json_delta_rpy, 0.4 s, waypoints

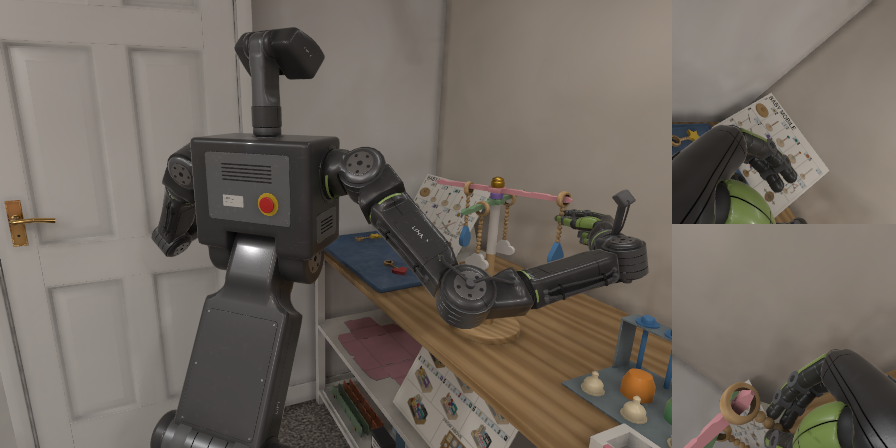R 248 -621 1133, 65 76 -2, 76 -65 3, 5, tips 15 35 125, 24 56 125, 6 55 125, -10 43 56, -22 41 51. L 514 106 1125, 13 -99 0, -99 -13 -2, 30, tips 15 -24 125, 24 -70 125, 7 -69 125, -10 -40 66, -22 -39 59. Base. Camera -833 -509 1383, 89 36 -27, 38 -93 0

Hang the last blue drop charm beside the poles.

{"right": {"position": {"x": 22.2, "y": 53.4, "z": 0.8}, "rotation": {"roll": 0.1, "pitch": 0.0, "yaw": 0.0}, "grip": 0.00, "thumb": {"thumb_x": 0.1, "thumb_y": 11.4, "thumb_z": -3.3}, "index": {"index_x": -0.9, "index_y": -4.5, "index_z": -1.4}, "middle": {"middle_x": -0.9, "middle_y": -6.2, "middle_z": -3.3}, "ring": {"ring_x": -0.1, "ring_y": 0.3, "ring_z": -0.2}, "little": {"little_x": 0.5, "little_y": -0.6, "little_z": 0.7}}, "left": {"position": {"x": -0.2, "y": 0.0, "z": 0.1}, "thumb": {"thumb_x": -0.1, "thumb_y": -0.1, "thumb_z": 0.0}, "index": {"index_x": 0.0, "index_y": -0.8, "index_z": 0.1}, "middle": {"middle_x": 0.0, "middle_y": -0.7, "middle_z": 0.1}, "little": {"little_x": 0.2, "little_y": 0.1, "little_z": 0.0}}, "base": {"forward": -0.1, "left": -0.1, "turn_left": 0.0}}
